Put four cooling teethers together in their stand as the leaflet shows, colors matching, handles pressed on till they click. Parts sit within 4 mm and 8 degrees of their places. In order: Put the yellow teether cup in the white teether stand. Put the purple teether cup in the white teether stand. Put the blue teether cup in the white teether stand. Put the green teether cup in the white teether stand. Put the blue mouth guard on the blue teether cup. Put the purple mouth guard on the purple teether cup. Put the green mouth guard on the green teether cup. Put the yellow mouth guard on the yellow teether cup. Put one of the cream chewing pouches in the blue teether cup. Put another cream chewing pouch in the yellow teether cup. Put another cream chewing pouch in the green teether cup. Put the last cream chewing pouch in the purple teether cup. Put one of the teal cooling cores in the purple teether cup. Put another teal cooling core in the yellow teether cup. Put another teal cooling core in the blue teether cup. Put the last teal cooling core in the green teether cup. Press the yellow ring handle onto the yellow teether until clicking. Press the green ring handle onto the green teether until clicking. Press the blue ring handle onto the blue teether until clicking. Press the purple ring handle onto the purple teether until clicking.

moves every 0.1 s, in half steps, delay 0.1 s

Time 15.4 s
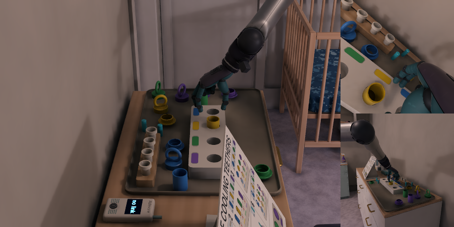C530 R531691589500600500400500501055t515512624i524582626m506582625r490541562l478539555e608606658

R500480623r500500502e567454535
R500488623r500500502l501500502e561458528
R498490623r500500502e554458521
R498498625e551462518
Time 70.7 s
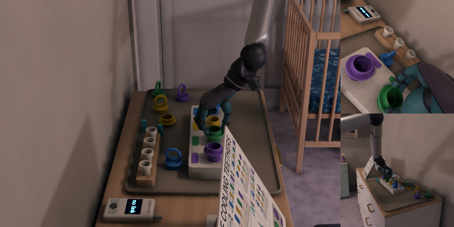C530 R531693559499600499401498483036t515520625i524570625m506571625r490543556l478542551e582577623

R500486502t500491500i500512500m500511500r500499502l500499501
R497476505i500511500m500510500r501497503l500500503
R486466521t500495500r500499505l500499503
R472464541i500502500r500499503l501498506
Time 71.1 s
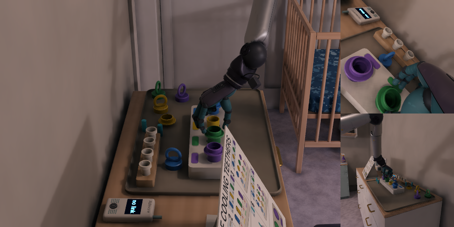C530 R530691559499600499402498483053t515512625i524580626m506580625r490542558l478541552e583575622

R453472567t500501500r500500502e521464510
R440484582500500498500r500500502l500500503e516474509
R432496594r500500502l500500502e510488506
R429504597r500500502e502496498
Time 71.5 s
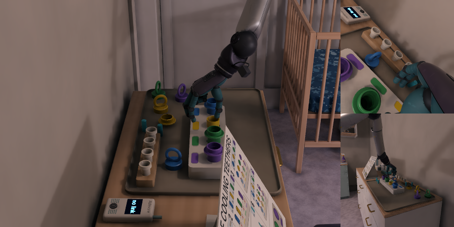C530 R523686569499600499401499483056t515511625i524582626m506583625r490541561l478540558e586569624

R429512599502502500500r500500502e493500487
R429518597r500500502e484504471
R430526595r500500502l501500501
R432530592r500500502
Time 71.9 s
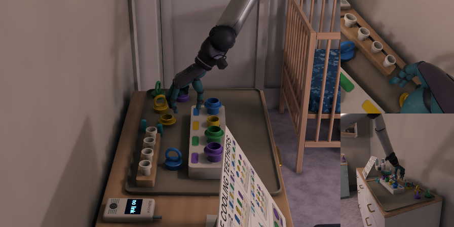C530 R510688586500600499401500484056t515511625i524582626m506583625r490541564l478540559e586568622

R440530580
R449530568
R465530546502500500500
R480528531
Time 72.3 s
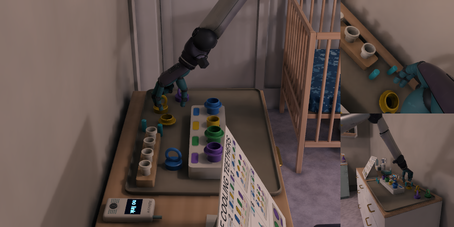C530 R499694600500600499401500484056t515511625i524582626m506583625r490541566l479539560e580572612

R493518514
R499508506
hold
hold
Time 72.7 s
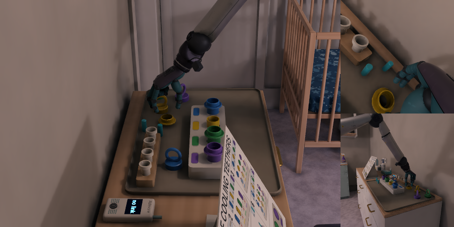C530 R496698604501600500401501484056t515511625i524582626m506583625r490541566l479539560e577576609

hold
R502508502500500502500
R500518500
R500530502
R500536500
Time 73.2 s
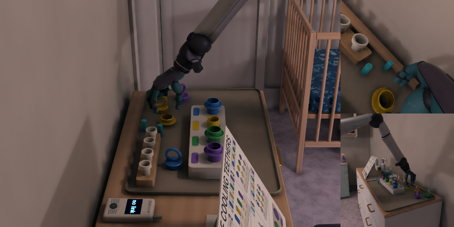C530 R496699605500600500401500484056t515511625i524582626m506583625r490541566l479539560e577578611

R500534500
R502528500
R502518500
R502510500t500505500i500495500m500495500
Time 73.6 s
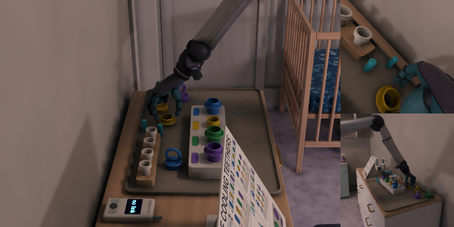C530 R495705604500600500401500484056t515511625i524582626m506583625r490541566l479539560e577584613

R502504500
Ri500495500m500495500
Rt500504500i500495500m500495500
R502500502t500504500i500495500m500495500
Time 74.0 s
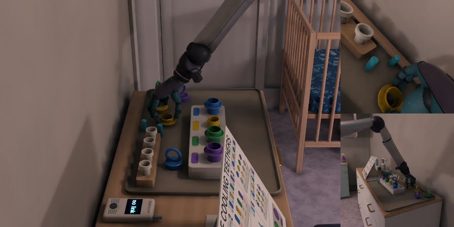C530 R495707604500600500401500484047t515516625i524578626m506578625r490541566l479539560e576585614

Rt500504500i500494500m500495500
Rt500504500i500494500m500495500
Rt500500499i500499500m500495500
Rm500495500
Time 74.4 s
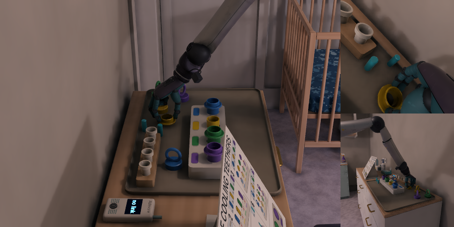C530 R495707605500600500401500484038t515519625i524572626m506572625r490541566l479539560e576585614

Rt500506499i500496499m500498499
Rt501516497i499492498m500496498r500500498l500500498
Rt501519497i499491498m500495498r500500497
R504496499m500494498l501500497
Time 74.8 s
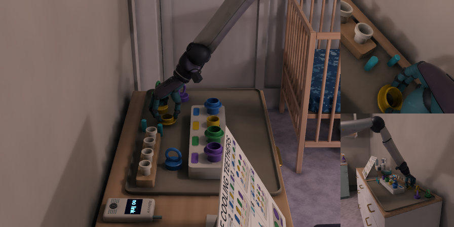C530 R495707605500600500401500484036t515519624i524570625m506570625r490541565l479540559e576585614

R504486499m500493498r500500497
R506474499r500500497l501500498
R515456493t502518496i499491498l500500498
R531442481r500500497l500500498
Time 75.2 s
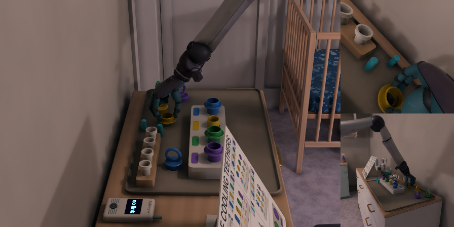C530 R496705604500600500401500484035t514520624i524570625m506570625r490541562l479540556e577584614

R554436468t503519496l500500498
R574434453m500492497r500501497l500501498e556448578
R589438446t503520495i498490498l500501498e562460587
R594442441t503523495i498489498m500491497r500501498l500501498
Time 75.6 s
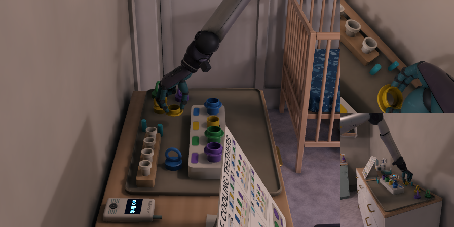C530 R503695600500600501401500484035t515520624i524570625m506570625r490541559l479540554e583574622

R597450436l500501498
R597458436i498489497r499501499
R590472442l500501499
R577484451e522500528
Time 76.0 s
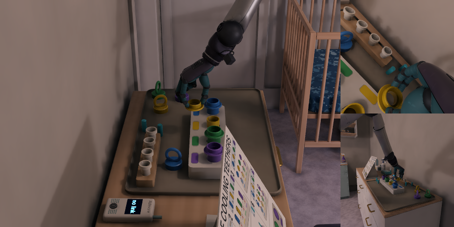C530 R520686589499600501401500484035t515520625i524570626m506570625r490542557l478541551e593569634

R558500463e511514524
R538510476e501522516
R520510488e498514509
Re498508502
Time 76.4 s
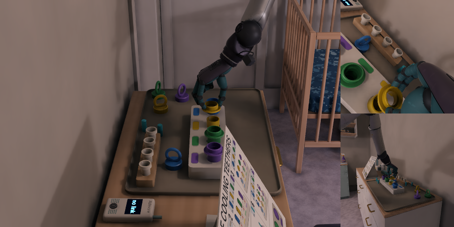C530 R531685582500600500401500484035t515520625i524570625m506570625r490542556l478542551e596570638

hold
hold
hold
R503508497511500504500
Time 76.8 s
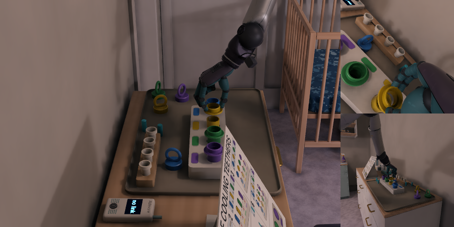C530 R531686581500600500401500484035t515520625i524570625m506570625r490542556l478542551e596571639

R505518495522500508500
R505526493526500509500
R505524493522500508500
R503520493513500503500
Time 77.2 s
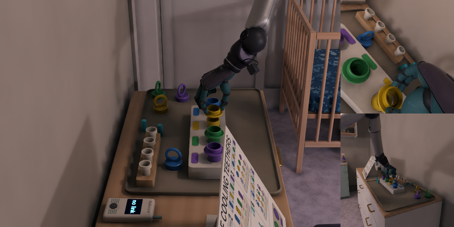C530 R532688581497599510401498484035t515520625i524570625m506570625r490542556l478542551e592573636

R503512495
R503506495
hold
R502502500492500500500
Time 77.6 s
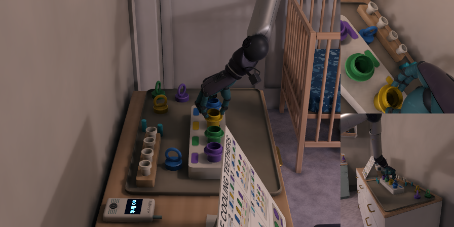C530 R532691580495599516401498484035t515520625i524570625m506570625r490542556l478542551e589576633

R501502504481500498500
R501504512472500496500
R499504515471500496500
R501506512479500496500
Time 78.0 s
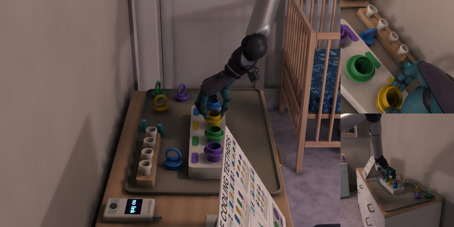C530 R532692580497600507401498484035t515520625i524570625m506570625r490542556l478542551e592577637

hold
R502502502496500499500
hold
hold
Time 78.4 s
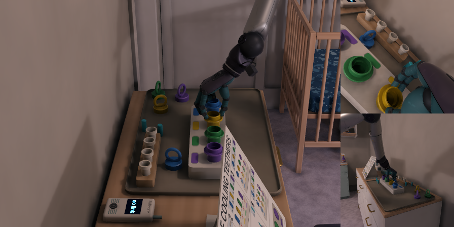C530 R532693581498600498401498484035t515520625i524570625m506570625r490542556l478542551e595579642

hold
Rt502512498i499494499m500496499
R502496500t501500500i500499500m500499500
Rt500498500i500502500m500502500
R502494500t499496500i500504500m500504500
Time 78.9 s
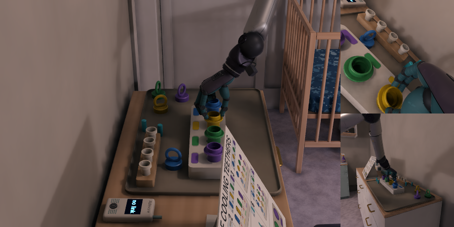C530 R532693581498600497401498484036t515520625i524570625m506570625r490542556l478542551e595579642

R502486500t499491500i500511500m500511500r500500502l500499501
R498472498i500511500m500511500r500499504l500500503e505476495
R481456496t500495500i500507500l500499503e499456478
R457446491m500503500r500499506l501498506e491440457
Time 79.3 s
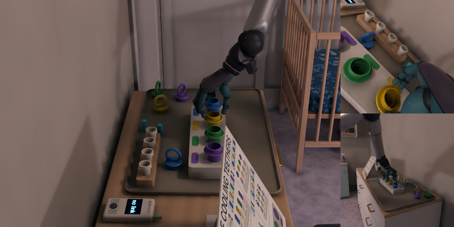C530 R532691581498600497401498484049t515513625i524578626m506578625r490542557l478541552e595577641

R425450483502500500500e470442425
R401462478t500505500i500496500m500496500r500499505l501499505e455454405
R383480472502500500500t501507499i500497500m500497500l501500502e444474389
R377494471502500500500t500504500i500497500m500496500e439490378
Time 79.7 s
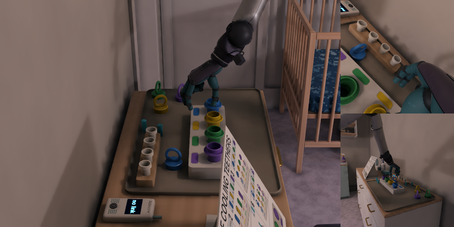C530 R520683579499600498401499484056t515511625i524581625m506582625r490541564l479539558e591568630

R375506470t500507499i500496499m500496499e441524398
R377512471t500499500i500499500m500499500e449564443
R391524476t500499500
R410532482500500500500
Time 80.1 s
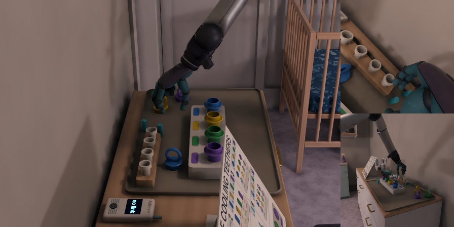C530 R498683574500600499401499484044t515518624i524577625m506577625r490540566l479539559e581570613

R439534491
R464532493
R485520497
R496510501
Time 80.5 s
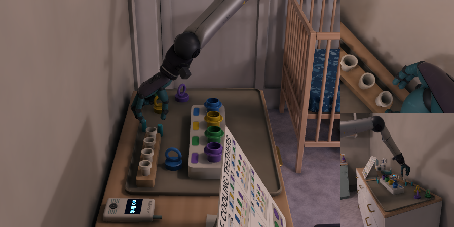C530 R485689571500600499401500483047t515516624i524578625m506578625r490540566l479539559e576585612

hold
hold
hold
hold
hold
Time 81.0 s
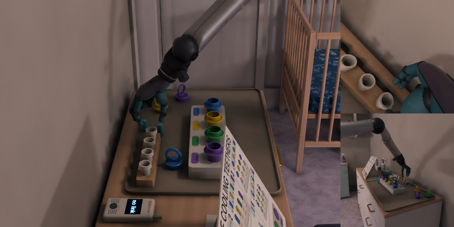C530 R484690571500600499401500484047t515516624i524578625m506578625r490540566l479539559e575587612

R502506502502500500500
R502516500
R502526500
R502530500
R502528502
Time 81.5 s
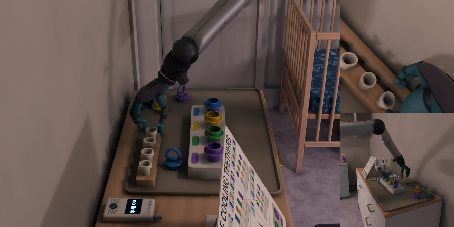C530 R484693571500600500401500484047t515516624i524578625m506578625r490540566l479539559e575588611

R504524499
R504516499
R504510501t500505500i500495500m500495500
R502504502
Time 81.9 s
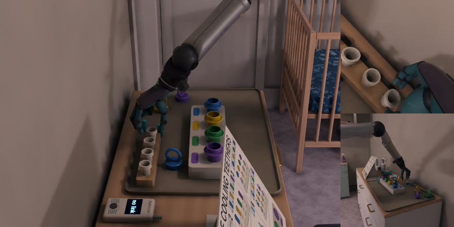C530 R484698571500600500401500484047t515516624i524578625m506578625r490540566l479539559e574592610

R502502502t500505500i500495500m500495500
Rt500504500i500495500m500495500
Rt500504500i500495500m500495500
Rt500504500i500495500m500495500
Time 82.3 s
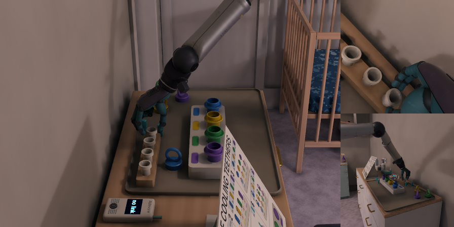C530 R484698571500600500401500484036t515521624i524572625m506572625r490540566l479539559e574592610

Rt500504500i500495500m500495500
Rt500504500i500495500m500495500
R502498502t500501500i500499500m500499500
Rt500506499i499498499m500499499
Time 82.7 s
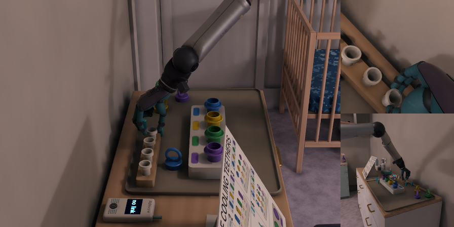C530 R484698571500600500401500484028t515524625i524567626m506567626r490540566l479539559e574592610

Rt501510498i499497499m500497499r500500497l500500498
Rt501513497i499495499m500495498
R502496502t501511497l501500497
R502482500t501511497i499493498m500493498r500500497
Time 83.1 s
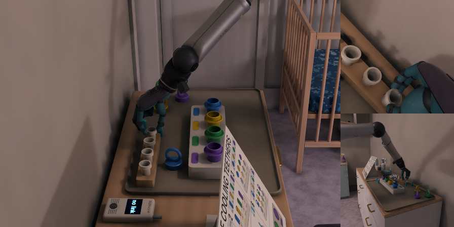C530 R484698571500600500401500484026t515526624i524567626m507567625r490540563l479539557e574592610

R502464502l501501498
R507438503t500510498i499493498r500500497l500500498
R518418508r500500497l500500498
R542408526e533410530
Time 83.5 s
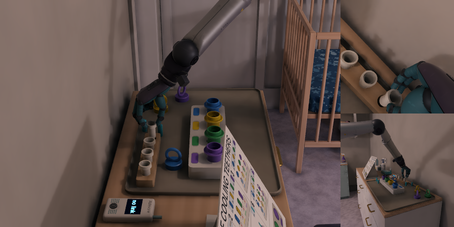C530 R484692571500600500401500484024t515527624i523565625m507565625r490540561l479540555e575589611

R571414546i500495499r500501497l500501498
R595430561
R607446569
R614462574r500501499l500501498
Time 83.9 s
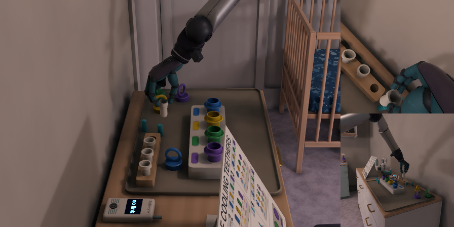C530 R496677579499600500401499484023t515527624i524565625m507565625r490541558l478541552e582570617

R618474575
R621484576e576448568
R620492574r500501499e581476593
R611502570500500498500e580496597
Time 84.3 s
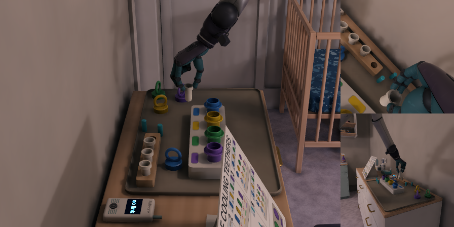C530 R516672592499600500401499484023t515527624i524564625m507565625r490541557l478542551e595556624

R597510561e572508587
R571518544
R547520527
R525516513
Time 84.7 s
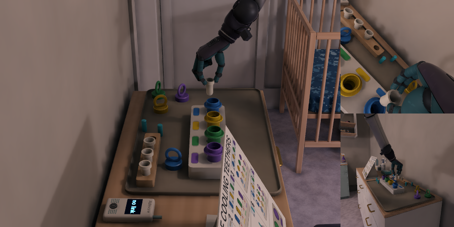C530 R532674603500600500401500484022t515527624i524564625m507565625r490542556l478542551e608557641

hold
hold
hold
R502508498
R502518498
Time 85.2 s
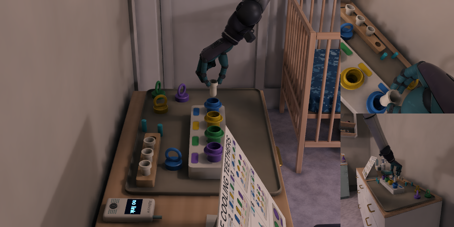C530 R534676604500600500401500484022t515527624i524564625m507565625r490542556l478542551e610559644

R502528498
R502532500
R504536499
R504540499
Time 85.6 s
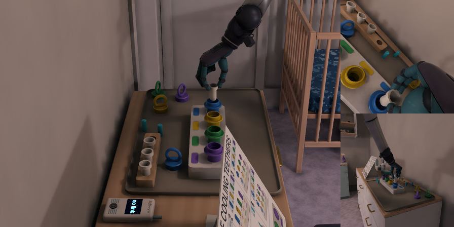C530 R533680603500600500401500484022t515527624i524564625m507565625r490542556l478542551e609564647

R502540498e495552524
R502536500
R502526500
R502518500t502510497m499495498r499501500
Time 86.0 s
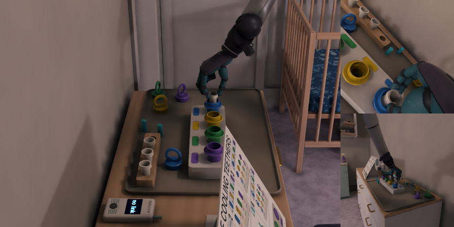C530 R533687603500600500401500484022t515527624i524564625m507565625r490542556l478542551e608572650

hold
hold
hold
hold
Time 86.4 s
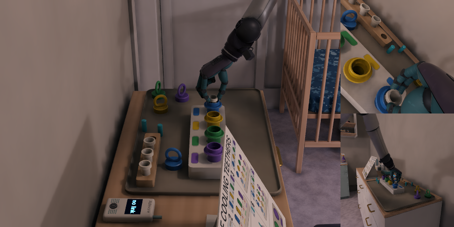C530 R533690603500600500401500484022t516528624i524565625m506565625r489543556l478542551e607575651

Rt500505499i500498499m500498499
R502496500t499500500i500499500m501500500
Rt500498500i500502500m500502500
R502494498t500496500i500504500m500504500
R497486495t500490500i500513500m499512500r500499502l500499501
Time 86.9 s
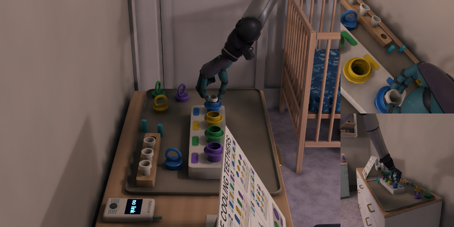C530 R533689603500600500401500484025t516526624i524565625m507566625r489543556l478542551e607575651

R489474486t500489500m500512500r500498504l501498505
R469466468t500493500m500508500r500499503l500499504
R448466450r500499506l501498504e453468443
R427472428l501499504
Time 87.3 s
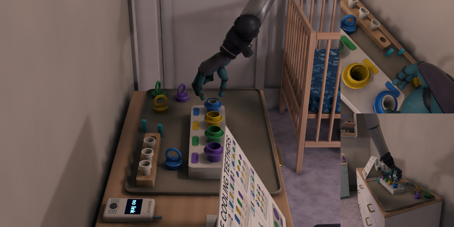C530 R531686601500600500401500484047t516516624i524578625m506578625r490541560l478540554e605571648

R414482416t499500500r500499505l501499504
R407490408r500500502e419498399
R402494406r500500502e423510398
R402500406e430524401
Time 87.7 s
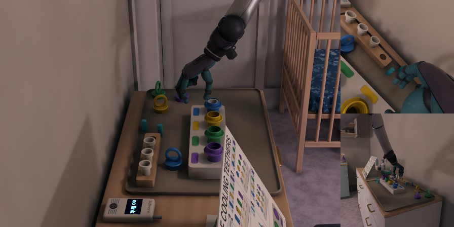C530 R517683588500600500401500484048t515515624i524578625m506578625r490540565l479539559e593568633

R403506408l500500501e435538408
R405512408e439558417
R407516410
R414522416
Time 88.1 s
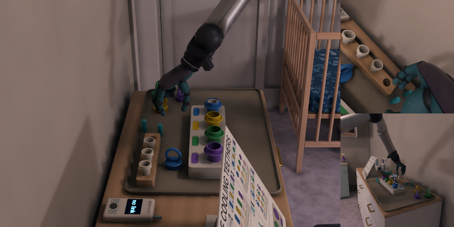C530 R499684571501600500401501484048t515515624i524578625m506578625r490540566l478539560e581573616

R425524428
R446526450
R465526471
R485518487
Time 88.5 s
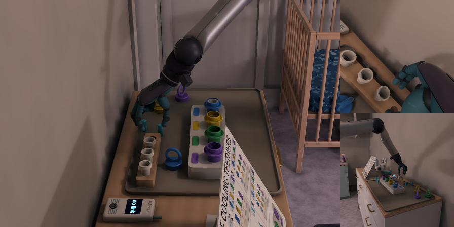C530 R485688558501600500401501483048t515515624i524578625m506578625r490541566l478539560e574587606

R495508495
hold
hold
hold
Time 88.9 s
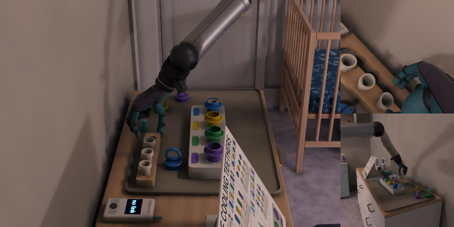C530 R483691556500600500401500484048t515515624i524578625m506578625r490541566l478539560e572590603

R502508502
R504516501498500500500
R504524501
R504528501
R502528502
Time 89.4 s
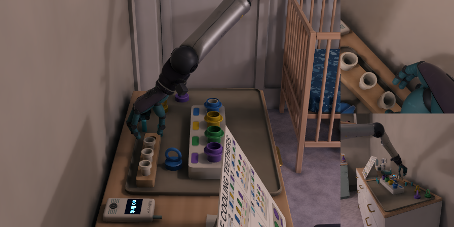C530 R483693556500600500401500484048t515515624i524578625m506578625r490541566l478539560e572592603

R502522502
R502516502
R502508502t500505500i500495500m500496500
R502504502
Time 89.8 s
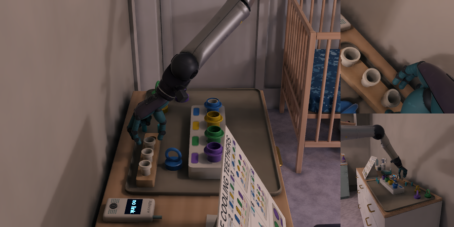C530 R483698556500600500401500484048t515515624i524578625m506578625r490541566l478539560e572595603

Ri500495500m500496500
Rt500504500i500495500m500496500
R502500502i500495500m500496500
Rt500503500i500495500m500496500
